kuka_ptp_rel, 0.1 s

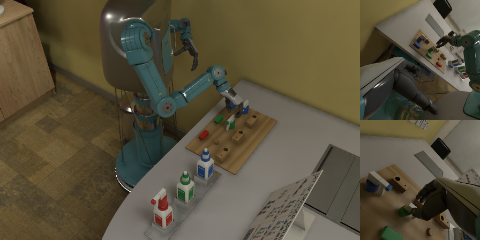R joints 22 12 -40 103 -14 -94 64, 465 -140 105, 0 0 -100, 89 -46 0, 27, tips 15 26 124, 21 68 125, 4 68 126. L joints -35 12 15 134 76 -82 35, 190 133 183, -32 -92 -22, -80 14 58, 96, tips 15 12 123, 21 -106 124, 4 -106 125. Torso joints 367. Base. Camera 428 -1448 1281, -12 71 -69, 99 16 -1

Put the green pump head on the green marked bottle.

R: GRIP(27.1)
